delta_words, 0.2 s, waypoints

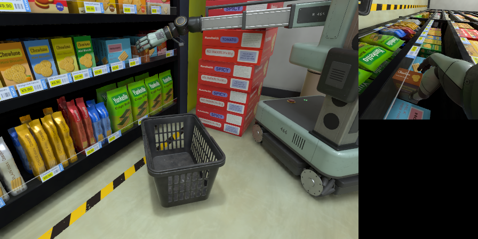R -186 154 1140, -71 50 50, -58 0 -82, 71, tips 15 6 125, 21 91 126, 4 92 125, -12 92 122. Camera 707, 0 46 89, 100 0 0

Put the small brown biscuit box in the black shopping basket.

R left 19 down 14 away 13 close 7t500505500i500496500m500495500r500495500
